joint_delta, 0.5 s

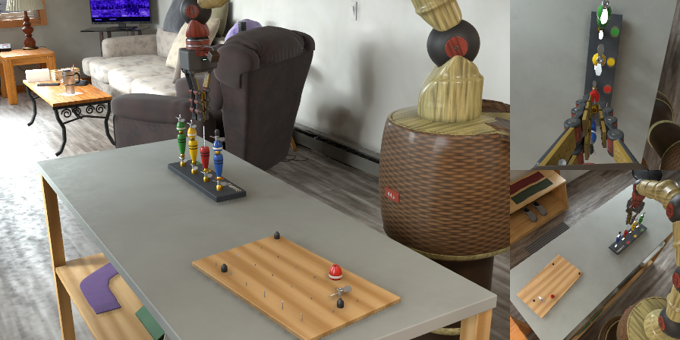R joints 32 26 26 74 0 54 44, 596 -349 215, 0 0 -100, -97 -24 0, 9. Torso joints 287. Base. Camera 1148 1339 628, -37 -88 -31, -92 39 -3

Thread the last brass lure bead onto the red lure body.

R498498501503500498502491 B500500500
